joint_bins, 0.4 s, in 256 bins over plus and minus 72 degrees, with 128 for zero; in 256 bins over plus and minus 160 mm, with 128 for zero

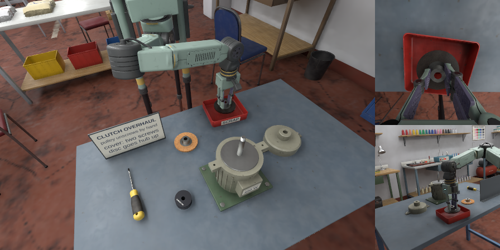R joints 32 106 -90 134 -78 80 97, 507 201 68, 0 -1 -100, 6 -100 1, 30. Torso joints 617. Base. Camera 1074 -124 628, -66 16 -74, 32 95 -8

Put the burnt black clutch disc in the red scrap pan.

126 125 119 129 119 123 130 42 128 128 128 128
